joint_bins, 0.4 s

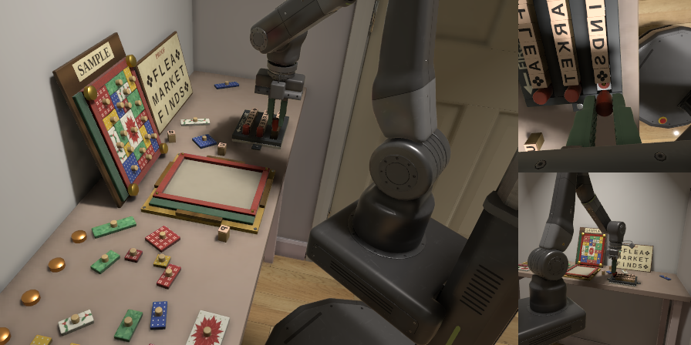R joints -10 22 109 0 49 -117, 420 -4 71, 0 0 -100, -80 -59 0, 16. Torso joints 370. Camera -216 677 575, 57 -58 -58, -67 -74 7

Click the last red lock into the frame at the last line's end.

128 129 129 128 126 128 1 128
